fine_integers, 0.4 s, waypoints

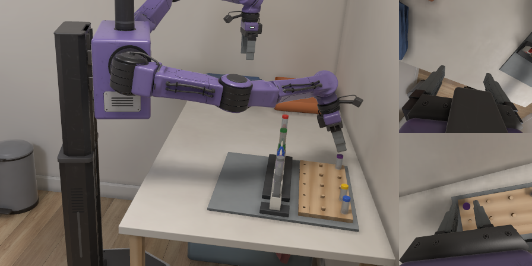R 739 -183 905, 37 -12 -92, -31 -95 0, 38. L 502 241 1102, 0 0 -100, 0 -100 0, 94. Base. Camera 115 -1522 1506, 11 92 -38, 99 -11 4
73851,-18272,90529,29831,-4735,6091,3768,50198,24129,110191,-31409,-5,-6,9400,0,0,0

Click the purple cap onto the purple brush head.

73949,-18310,86321,29807,-4741,6260,3768,50138,24143,110205,-31412,-5,-5,9400,8,1,2
